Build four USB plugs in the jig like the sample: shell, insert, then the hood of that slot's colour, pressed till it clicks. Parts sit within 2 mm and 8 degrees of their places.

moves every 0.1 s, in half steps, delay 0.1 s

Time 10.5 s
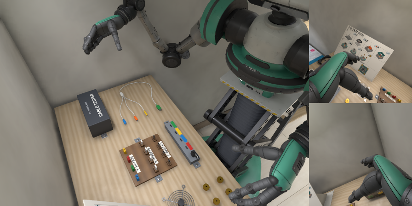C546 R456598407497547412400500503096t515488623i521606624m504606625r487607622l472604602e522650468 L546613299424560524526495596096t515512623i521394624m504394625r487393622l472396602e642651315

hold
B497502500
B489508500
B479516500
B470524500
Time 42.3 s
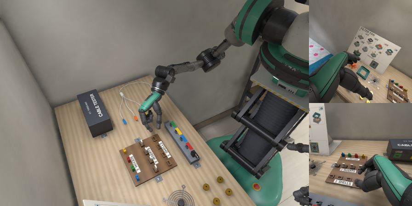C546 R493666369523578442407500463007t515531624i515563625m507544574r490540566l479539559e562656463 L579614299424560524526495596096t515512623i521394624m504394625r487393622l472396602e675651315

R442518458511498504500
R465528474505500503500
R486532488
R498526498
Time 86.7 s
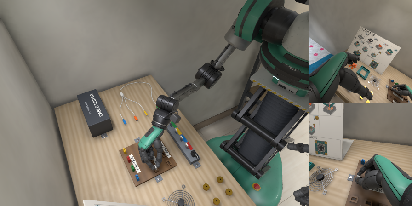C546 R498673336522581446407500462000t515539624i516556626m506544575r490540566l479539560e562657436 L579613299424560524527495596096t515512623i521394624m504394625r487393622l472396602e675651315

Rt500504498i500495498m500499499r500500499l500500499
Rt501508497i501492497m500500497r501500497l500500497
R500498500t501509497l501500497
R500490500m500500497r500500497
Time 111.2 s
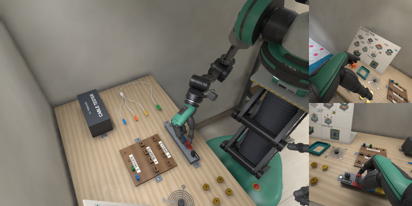C546 R529670357521585452408500461000t515538624i516557625m507545563r490543556l478542551e582665456 L579613299424560524527495596096t515512623i521394624m504394625r487393622l472396602e675651315

R500516502500500502500
R500510500
hold
R500502500
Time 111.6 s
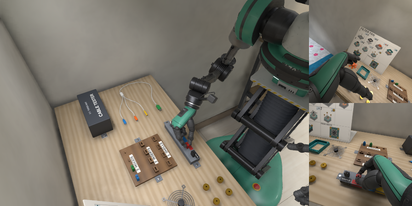C546 R529672357520585452408499461000t515538624i516557625m507545563r490543556l478542551e582665457 L579613299424560524527495596096t515512623i521394624m504394625r487393622l472396602e675651315

hold
Rt501512496i502489496r500499501
R500504500t502524489i504477489m500499502r500499502l501500501
R500506500t505537479i508465479
R500508500t505539477i507462476m500499500r500501500
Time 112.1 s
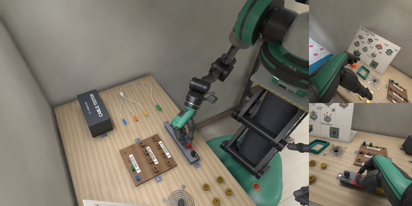C546 R529672357520585452408499461000t516539624i517556625m507545564r490542557l478541552e582665457 L579613299424560524527495596096t515512623i521394624m504394625r487393622l472396602e675651316

R500510500i507462476m500500499l500500499
R502514500t505537478
R502518502m500501499r500500499
R502520502
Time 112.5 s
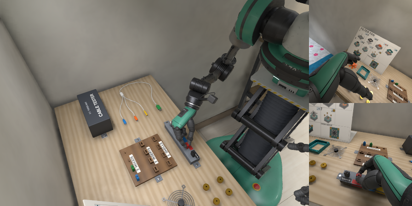C546 R529672357519585451408498461000t516540623i517557625m507545563r490543557l478541551e583665458 L580613300424560524527495596096t515512623i521394624m504394625r487393622l472396602e675651316

R502524502
R502526502
R502528502
R502528502
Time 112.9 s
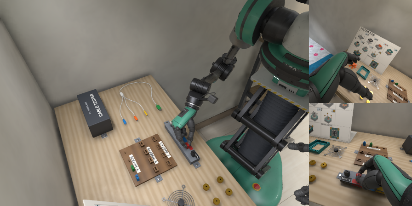C546 R529673357519585450408497461000t516541623i517557625m507545563r490543556l478541551e584665458 L580613300424560524527495596096t515512623i521394624m504394625r487393622l472396602e675651316

hold
hold
R500516500t503528485i505469483
R500508500t501510496i502489496
R500506498t500499500i500501500
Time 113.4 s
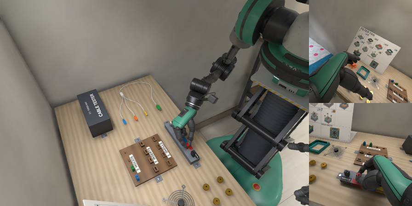C546 R529673357519585450408498461000t516540623i517557625m507545563r490543556l478541551e584665458 L580613300424560524527495596096t515512623i521394624m504394625r487393622l472396602e675651316

Ri499502500
R502506500t500499500i499502500
Rt500499500i500501500
Rt500493500i500505500m500500502r500499501l500499501
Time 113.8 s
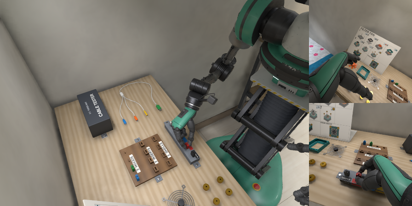C546 R529673357520585452408499461000t516538623i517560625m507545563r490543556l478541551e583665458 L579613299424560524527495596096t515512623i521394624m504394625r487393622l472396602e675651315

R500496500t499491501i499506500m500501504r500500503l501498503
R498478500i499504500m500499505r500499504l501498505
R491458497i499501500m500499505
R463460486495500497500i499499500m500500504r500497504
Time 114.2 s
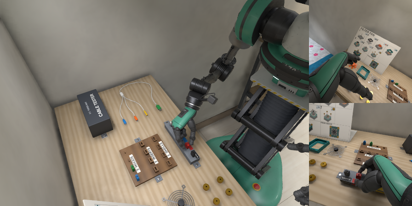C546 R529671357520585452408499461011t516530624i516566625m507545568r490542560l479539555e581665456 L579613299424560524527495596096t515512623i521394624m504394625r487393622l472396602e675651315

R433474476491500496500m500500502r500498504l500500502
R411490467489502494500m500500502r500498503
R402498463487502494500m499500502r500500502l500500502
R402502461487502496500r500500502
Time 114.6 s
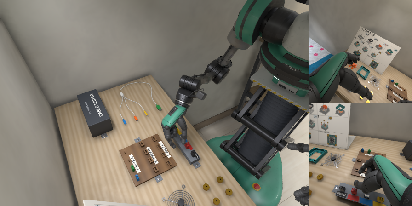C546 R517666352522582447408500461012t515528624i515565625m507545571r490540564l479539557e574663450 L579613299424560524526495596096t515512623i521394624m504394625r487393622l472396602e675651315

R400502463487502496500m500500502l500500502
R400502463487502496500
R400504465487502496500r500501501
R407508466487502496500m500499501
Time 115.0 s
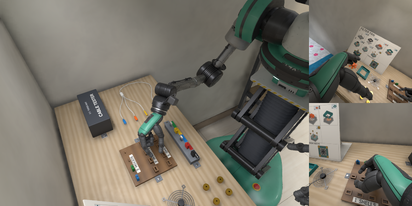C546 R496666344525576440408500462011t515529624i515565625m506544573r490540566l478539559e563658440 L579613299424560524526495596096t515512623i521394624m504394625r487393622l472396602e675651315

R415514469487502496500
R441526478491502497500
R467538488
R487540496
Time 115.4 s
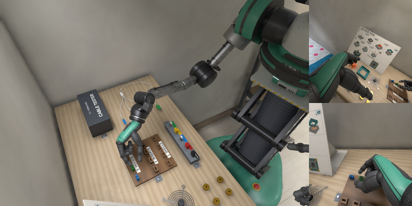C546 R479669337528570434408500462011t515529624i515565625m506544574r490540566l478539559e554650431 L579613299424560524526495596096t515512623i521394624m504394625r487393622l472396602e675651315

R498532500
R500518502
R500506500
hold
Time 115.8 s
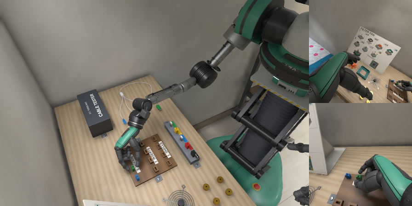C546 R478675337527570434407500462011t515529624i515565625m506543574r490540566l478539559e554650430 L579613299424560524527495596096t515512623i521394624m504394625r487393622l472396602e675651315

hold
R500502500t499502500i500497500
R500504500t499504500i500495500
Rt500504500i501495500
Rt500504500i501495500
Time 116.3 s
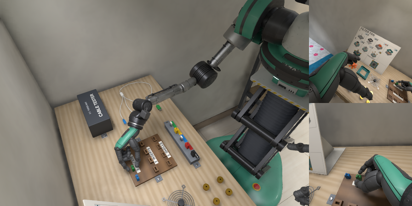C546 R477676337527570434407500462006t515531624i515561626m506543574r490540566l478539559e554650430 L579613299424560524527495596096t515512623i521394624m504394625r487393622l472396602e675651315

Rt500504500i500495500
Rt500504500i500497500
Rt500501500
Rt501505499i501494498m500500499r500500499l501500499
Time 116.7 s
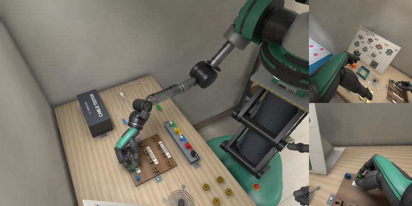C546 R477676337527570434407500462000t515535624i516557626m506543574r490540566l478539559e554650430 L579613299424560524527495596096t515512623i521394624m504394625r487393622l472396602e675651315

Rt501508497i502490496m500500497r500500497l501500497
hold
R500498500t500508497i501492497m500500497r500500497l501500497
R500490500i501493498m500500497r500500497
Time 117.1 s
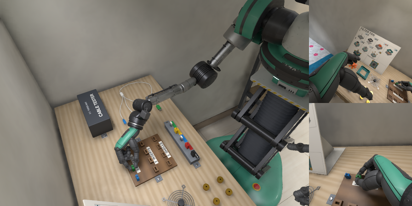C546 R477676337527570434407500462000t515536624i517555625m506544571r490540564l479539557e554650430 L579613299424560524527495596096t515512623i521394624m504394625r487393622l472396602e675651315

R500478500t501509498m500500497l500500498
R503462504t501508498i501492498m500500497r500500497l500500498
R508454509
R524462530m500500497r499500497l500501498
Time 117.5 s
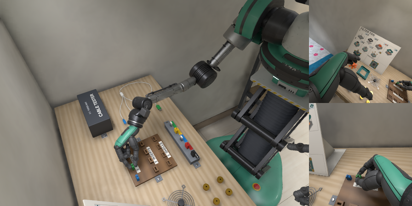C546 R478670337527570434407500463000t515536624i516555626m507544567r491540560l479539554e553650431 L579613299424560524527495596096t515512623i521394624m504394625r487393622l472396602e675651315

R542474551
R555488569m500500497r500501498l500501498
R563496578
R566500582
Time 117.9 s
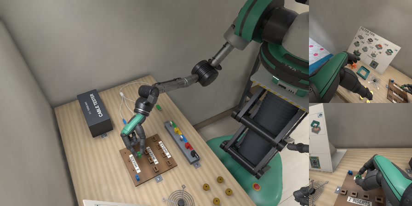C546 R487666349526570434407500463000t515536624i516555626m507544564r490541558l479540552e561657444 L579613299424560524527495596096t515512623i521394624m504394625r487393622l472396602e675651316

R568500583m500501499r499501499l500501499
R568502585498498498500
R568504585
R568504585r500501499
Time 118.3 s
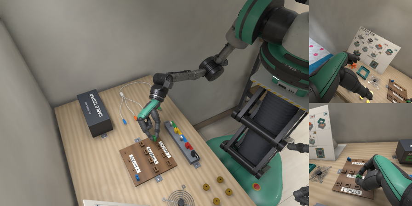C546 R501666366526570433407499463000t515536624i516555626m507545563r490542557l478541551e574662460 L579613299424560524527495596096t515512623i521394624m504394625r487393622l472396602e675651316

R566502582
R555502567
R539502550
R521500527
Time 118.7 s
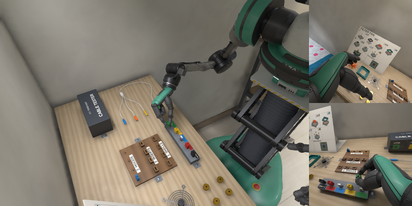C546 R512666380526570433407499463000t515536624i516555626m507545563r490542556l478541551e585662471 L579613300424560524527495596096t515512623i521394624m504394625r487393622l472396602e675651316

R508500509
hold
hold
R500502500502502500500
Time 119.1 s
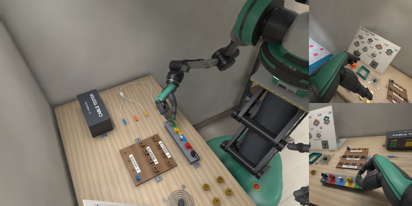C546 R515666383527570433407499462000t515536624i516555626m507545563r490542556l478541551e588661474 L579613299424560524527495596096t515512623i521394624m504394625r487393622l472396602e675651316

R500504502502506500500
R502508500
R502512500
R500514500
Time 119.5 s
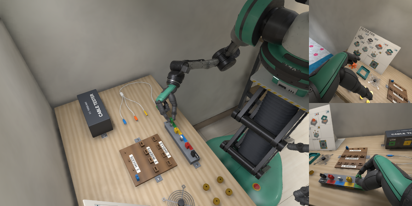C546 R515667383525570433406500465000t515536624i516555626m507545563r490542556l478541551e590662474 L579613299424560524527495596096t515512623i521394624m504394625r487393622l472396602e675651315

R500516500
R500518500
R500518500
R500510500
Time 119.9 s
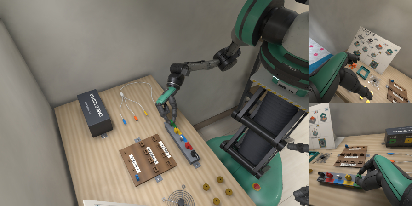C546 R515671384525570433406500465000t515536624i516555626m507545563r490542556l478541551e590662474 L579613299424560524527495596096t515512623i521394624m504394625r487393622l472396602e675651315

hold
hold
R500504502t502512496i502488495r500501500l500500501
R500506502t504524490i505476488m500500502r500500501
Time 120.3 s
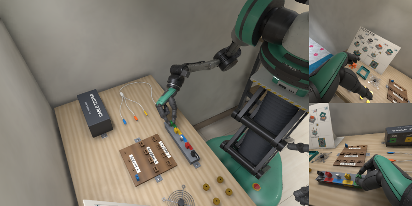C546 R515672383525570433406500465000t515536624i516555626m507545563r490542556l478541551e591662474 L579613299424560524527495596096t515512623i521394624m504394625r487393622l472396602e675651315

R500508500t505537480i508464478
R500510500t506540477i509463475m500500501
R502512502t505540477i509463475m500500499r500501499
R502516502i509462475m500500498
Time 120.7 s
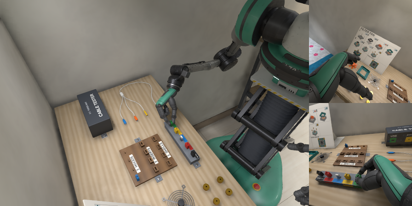C546 R515672384525570433406499465000t516537624i516554625m507545565r490542557l478541552e591662474 L580613299424560524527495596096t515512623i521394624m504394625r487393622l472396602e675651316

R502520502t505538478l501500499
R503524504
R503526504
R505528503
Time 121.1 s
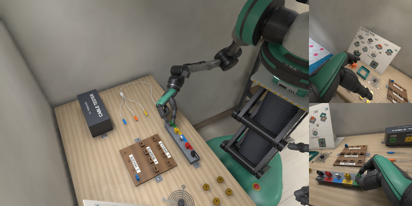C546 R515673384524569432406498465000t517538623i517555625m507545563r490543556l478541551e592662474 L580613300424560524527495596096t515512623i521394624m504394625r487393622l472396602e675651316

R504528501
R502528502
hold
hold
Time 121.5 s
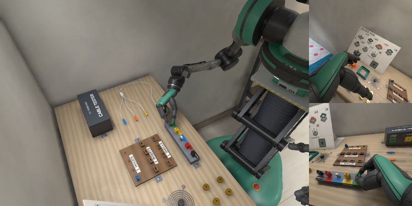C546 R515673384524569432406498465000t518539623i517555625m507545563r490543556l479541551e592662474 L580613300424560524527495596096t515512623i521394624m504394625r487393622l472396602e675651316

hold
R502514502t502529486i506468483
R502506500t500510497i502488496
R500506500t500499500i500501500
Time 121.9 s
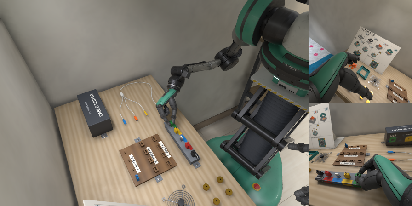C546 R515673384524569432406499465000t518539623i517556626m507545563r490543556l479541551e592662474 L580613299424560524527495596096t515512623i521394624m504394625r487393622l472396602e675651316

hold
R502506500t500499499i499501499
Rt500498499i500501499
Rt499495500i499505500m500500502r500499501l500499501
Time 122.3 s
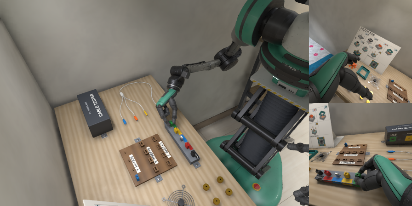C546 R515674384525570433406500465000t518536623i516558625m507545563r490543556l479541551e592662474 L579613299424560524527495596096t515512623i521394624m504394625r487393622l472396602e675651315

R500496500t498492501i499508500r500500503l501497503
R500478500t498494501i499506500m500499507r500499504l500498505
R497460494t498497501m500499504r500499503
R482458469507500503500m499499506r500497504l500500502
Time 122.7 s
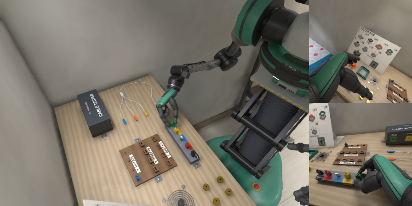C546 R515672384525570433406500465010t517529624i516565625m507544566r490543559l479539554e591662474 L579613299424560524527495596096t515512623i521394624m504394625r487393622l472396602e675651315

R466470437513500506500i500499500m499500505r500498504l500501503
R453484417518498507500t499500500m500500505r500498503
R449494410520498509500m500500502r500500502l500500503
R447496408520498509500m500500501r500500502
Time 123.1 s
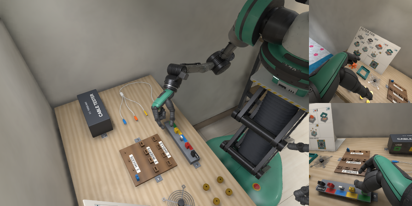C546 R509666373523576439407500464011t516529624i515565625m506543573r490540564l478540558e578662465 L579613299424560524526495596096t515512623i521394624m504394625r487393622l472396602e675651315

R448496406520500509500l501500501
R448498406520500509500l501500501
R448498406520500509500r500501501
R448498406520500509500
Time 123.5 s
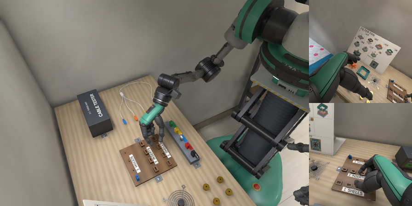C546 R498666354520585451407500463010t515529624i516565625m506543574r490540565l479539559e562658447 L579613300424560524526495596096t515512623i521394624m504394625r487393622l472396602e675651315

R449500408518498509500
R453504411518498511500e454440415
R459510420518500509500e451430432
R470526446511500506500e464446460
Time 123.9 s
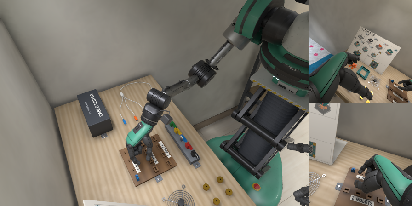C546 R486666333515593465407500462010t515529624i516565625m506543574r490540566l479539560e548643424 L579613299424560524526495596096t515512623i521394624m504394625r487393622l472396602e675651315

R481538473505500503500e487476482
R494542491e501500494
R502532498
R502518500
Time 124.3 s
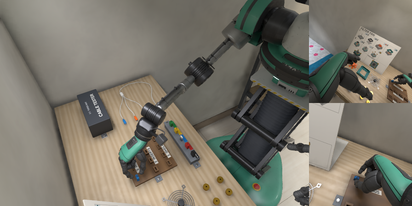C546 R482674328513594469407500462010t515529624i516565625m506543574r490540566l479539560e547640422 L579614299424560524526495596096t515512623i521394624m504394625r487393622l472396602e675651315

hold
hold
hold
R500502500t500504500i500496500
R500504498
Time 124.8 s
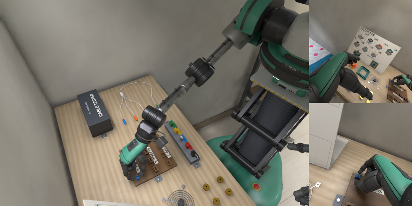C546 R482675327513594469407500462010t515529624i516565625m506543574r490540566l479539560e547640422 L579613299424560524527495596096t515512623i521394624m504394625r487393622l472396602e675651315

Rt500504500i500495500
Rt500504500i500495500
Rt500504500i500495500
Rt500504500
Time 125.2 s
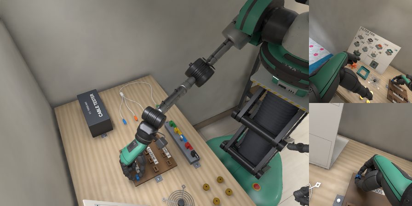C546 R482676327513594469407500462003t515533624i516559626m506543574r490540566l479539560e547640421 L579613299424560524527495596096t515512623i521394624m504394625r487393622l472396602e675651315

Rt500501499
Rt500505498i501494498m500500499r500500498l500500498
Rt501507498i502491497m500500497r500500497l500500497
hold
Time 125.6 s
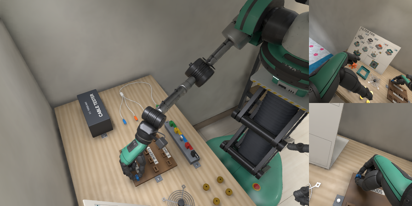C546 R482676327513594469407500462000t515536624i516557626m506543574r490540566l479539560e547640421 L579613299424560524527495596096t515512623i521394624m504394625r487393622l472396602e675651315

R500498502t501507498m500500497r500500497l501500497
R500490502t501508498m500500497r500500497
R500480500m500500497l501501498
R502464500m500500497r500500497l500500498
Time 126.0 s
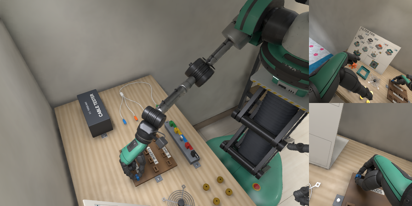C546 R482674327513594469407500462000t515536624i517556625m506544569r491540561l479539555e547640422 L579613299424560524527495596096t515512623i521394624m504394625r487393622l472396602e675651315

R507456505
R524460522m500500497r499500497l500500498
R546472541
R561486556m500500497r500501498l500501498
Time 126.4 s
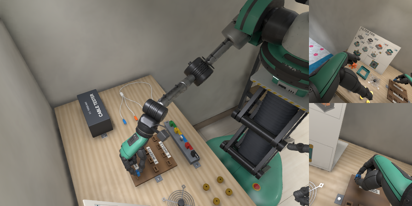C546 R484667329513594469407500462000t515536624i517556625m506544566r490540559l479540553e546641424 L579613299424560524527495596096t515512623i521394624m504394625r487393622l472396602e675651315

R570494563
R575502568500500498500
R578502569m500501499r499501499l500501499e527534581
R578502571
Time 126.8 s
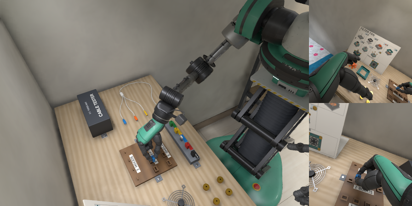C546 R500665343512594468407499463000t515536624i517556625m506544564r490541557l479541552e553651443 L579613299424560524527495596096t515512623i521394624m504394625r487393622l472396602e675651315

R578502571
R576504570r500502499
R573504568
R561502556
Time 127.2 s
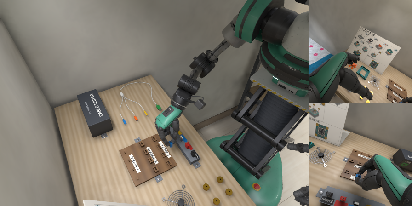C546 R514666356512594468407499463000t515536624i517556625m506545563r490542556l478542551e558655455 L579613299424560524527495596096t515512623i521394624m504394625r487393622l472396602e675651315

R546502541
R524500522
hold
R500500500
